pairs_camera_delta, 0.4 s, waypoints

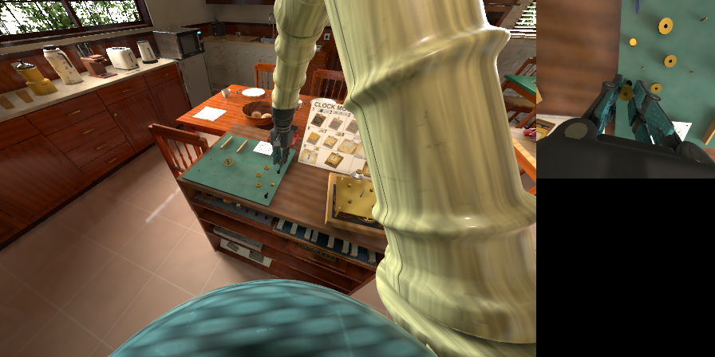R 54 -82 789, 1 71 70, -83 -39 40, 20. Base. Camera 606, 0 -70 -71

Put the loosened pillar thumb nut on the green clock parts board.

position x=-83 y=-34 z=+67 rotation rx=+0.3 ry=-18.3 rz=-17.6 grip=-8 | base forward=+0 left=+0 turn_left=+0.0
